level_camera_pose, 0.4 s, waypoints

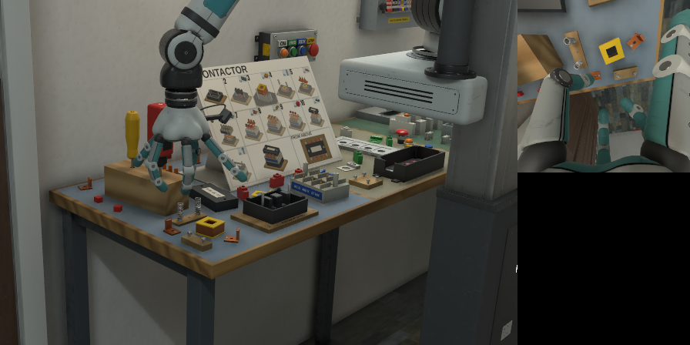R -130 436 1293, 1 100 0, -32 0 -95, 58, tips 0 -37 147, 111 -36 131, 22 30 146, -22 30 147, -112 -37 130. Base. Camera 548, 1 30 95, 100 -4 0
R467609573501600500468500405058t500500500i500500500m500500500r500500500l500500500 B500500500

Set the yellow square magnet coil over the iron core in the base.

R472613575500600500528500404058t500499500i502500498
